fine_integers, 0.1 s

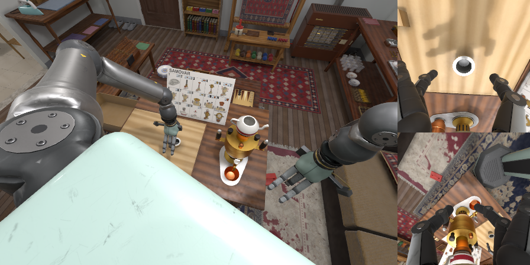R 424 -140 341, -1 0 -100, -94 35 1, 40, tips 0 -30 145, 23 103 129, 0 28 147, -23 102 129. L 400 408 97, 0 -1 -100, 94 33 0, 103, tips 0 61 145, 23 -103 129, 0 -60 147, -23 -102 129. Base. Head 35 58. Camera 108 37 875, 43 30 -85, 57 -82 0
42358,-13978,34122,17868,-25804,-100,3985,0,-2971,14497,2303,10291,12891,0,2784,14658,-2303,10226,12934,39975,40804,9700,18091,25608,-67,10330,0,6148,14512,2303,-10254,12924,0,-5952,14672,-2303,-10245,12923,0,0,0,6100,10129

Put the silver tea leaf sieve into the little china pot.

42361,-13981,34119,17869,-25804,-103,4082,0,-3041,14476,2303,10238,12939,0,2836,14633,-2303,10213,12942,39970,40797,8437,18087,25612,-67,9294,0,5548,14512,2303,-10319,12875,0,-5252,14672,-2303,-10290,12955,-1,-5,-2,6100,10129
